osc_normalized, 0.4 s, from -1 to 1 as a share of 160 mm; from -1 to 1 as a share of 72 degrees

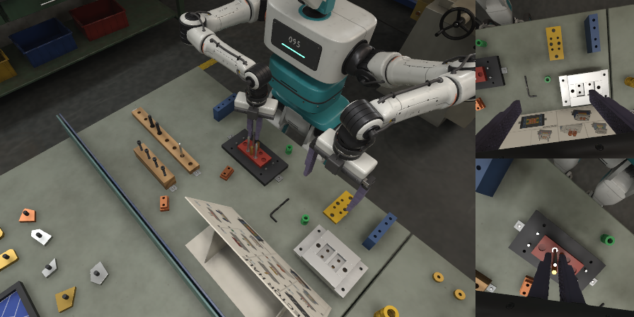R 360 50 104, 0 1 -100, -50 87 0, 14. L 435 393 261, 0 0 -100, 0 100 0, 128. Base. Camera 893 542 983, -39 -42 -82, -74 67 1

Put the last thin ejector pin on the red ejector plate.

[0.000, 0.000, 0.089, 0.000, 0.000, 0.000, 0.70, 0.000, 0.000, 0.000, 0.000, 0.000, 0.000, -1.00, 0.000, 0.000, 0.000]
